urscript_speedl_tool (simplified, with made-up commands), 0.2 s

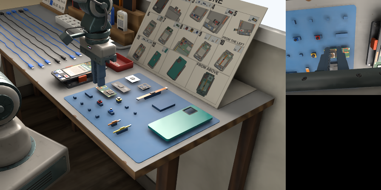R -109 454 851, 1 100 1, -63 0 78, 13. Camera 509, 2 50 86, 100 -3 0

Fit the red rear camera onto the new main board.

speedl(in_tool([0.067, -0.112, 0.050, -0.01, 0.01, 0.02]), a=5)
rq_move(225)
